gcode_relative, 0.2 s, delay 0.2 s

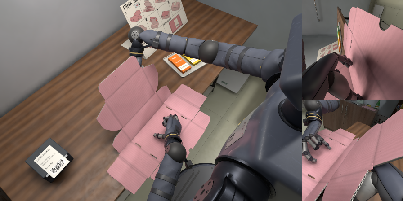R 553 -82 875, -37 -4 -93, -13 99 1, 96, tips 14 -30 114, 23 81 105, 4 84 111, -13 79 106, -32 69 91. L 378 -10 794, 72 -3 -70, -1 100 -6, 84, tips 10 2 125, 19 -97 125, 6 -97 125, -9 -41 64, -21 -39 58. Base. Camera 136 355 1648, 36 -43 -83, -78 -63 -2

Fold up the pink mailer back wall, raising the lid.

T1 G91 G1 X-11.8 Y0.2 Z-16.7 A-1.6 B-1.6 C-0.9 S96.0
T2 G91 G1 X0.0 Y0.0 Z0.0 A0.0 B0.0 C0.0 S85.1
